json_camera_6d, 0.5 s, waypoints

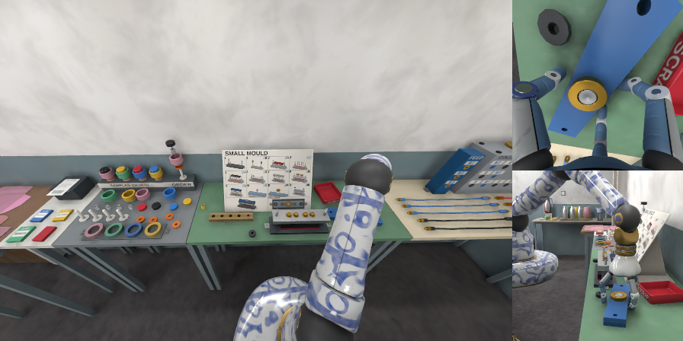R 461 205 820, -1 77 64, 15 -63 76, 73, tips 0 -59 147, 28 25 145, -28 25 145. Base. Camera 702, 0 -76 -65
{"arm": {"position": [0.461, 0.205, 0.820], "rotation": [-0.988, -0.104, 0.112, 0.153, -0.633, 0.759], "gripper": 0.073, "thumb": [0.000, -0.059, 0.147], "index": [0.028, 0.025, 0.145], "middle": [-0.028, 0.025, 0.145]}, "base": [0.000, 0.000, 0.000]}

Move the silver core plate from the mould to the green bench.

{"arm": {"position": [0.461, 0.198, 0.814], "rotation": [-0.988, -0.104, 0.112, 0.153, -0.633, 0.759], "gripper": 0.115, "thumb": [0.000, -0.072, 0.147], "index": [0.056, 0.032, 0.147], "middle": [-0.056, 0.032, 0.147]}, "base": [0.000, 0.000, 0.000]}
